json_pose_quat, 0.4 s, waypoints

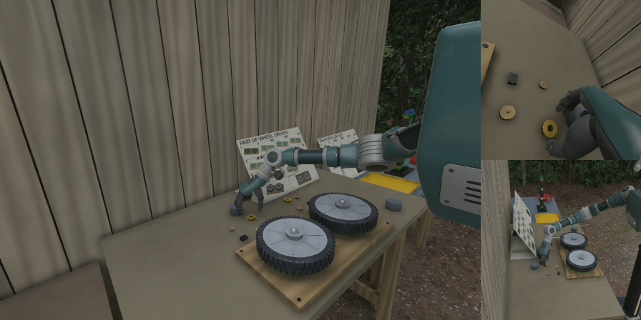R 650 -54 42, 1 0 -100, 49 87 0, 48, tips 15 15 124, 24 78 125, 6 78 125, -10 40 66, -22 40 60. Base. Camera 23 437 501, 77 -56 -31, -60 -80 -5
{"arm": {"position": [0.650, -0.054, 0.042], "rotation": [0.003, 0.256, 0.967, -0.001], "gripper": 0.048, "thumb": [0.015, 0.015, 0.124], "index": [0.024, 0.078, 0.125], "middle": [0.006, 0.078, 0.125], "ring": [-0.010, 0.040, 0.066], "little": [-0.022, 0.040, 0.060]}, "base": [0.000, 0.000, 0.000]}

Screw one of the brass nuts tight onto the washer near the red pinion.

{"arm": {"position": [0.649, -0.055, 0.015], "rotation": [0.003, 0.253, 0.967, 0.000], "gripper": 0.033, "thumb": [0.015, 0.023, 0.125], "index": [0.024, 0.069, 0.125], "middle": [0.006, 0.069, 0.125], "ring": [-0.011, 0.040, 0.066], "little": [-0.021, 0.039, 0.059]}, "base": [0.001, -0.001, 0.000]}
